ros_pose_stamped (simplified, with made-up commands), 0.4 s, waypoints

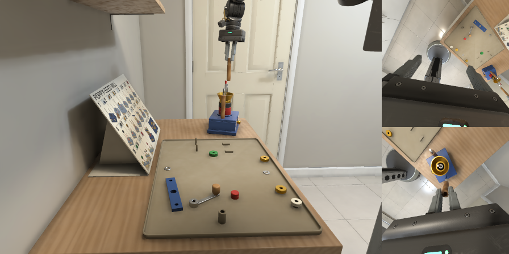R 120 -742 1184, 15 8 -99, 49 -87 0, 16. L 455 -49 1431, 0 0 -100, 0 -100 0, 110. Base. Camera 876 193 1275, -48 -81 -34, -86 51 -1
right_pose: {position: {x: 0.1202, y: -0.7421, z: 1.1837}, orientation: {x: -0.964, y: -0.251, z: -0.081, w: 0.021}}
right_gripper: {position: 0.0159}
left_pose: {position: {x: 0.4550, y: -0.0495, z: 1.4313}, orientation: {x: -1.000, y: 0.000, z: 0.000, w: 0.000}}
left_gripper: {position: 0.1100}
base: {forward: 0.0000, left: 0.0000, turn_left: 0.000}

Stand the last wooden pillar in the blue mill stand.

right_pose: {position: {x: 0.1276, y: -0.7374, z: 1.1810}, orientation: {x: -0.964, y: -0.251, z: -0.082, w: 0.021}}
right_gripper: {position: 0.0079}
left_pose: {position: {x: 0.4545, y: -0.0492, z: 1.4314}, orientation: {x: -1.000, y: 0.000, z: 0.000, w: 0.001}}
base: {forward: -0.0002, left: 0.0000, turn_left: 0.000}
